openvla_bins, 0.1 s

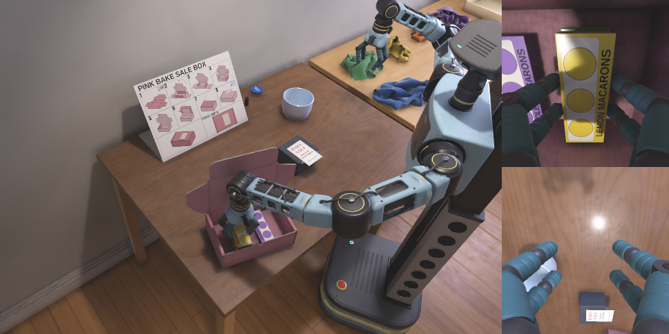R 468 -418 1539, -9 68 73, 69 57 -45, 55, tips 18 -36 131, 19 36 131, -19 36 131, -19 -35 131. L -40 201 1238, -7 68 73, -93 22 -29, 46, tips 18 31 131, 19 -31 131, -19 -32 131, -19 31 131. Base. Camera 1093, 7 -68 -73

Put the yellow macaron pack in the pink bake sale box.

123 125 145 125 142 147 128 128 128 128 128 128 128 128 128 128 128 128 128 128 125 124 128 128 128 123 128 128 128 128 127 128 128 128 128 128 129 128 128 128 128
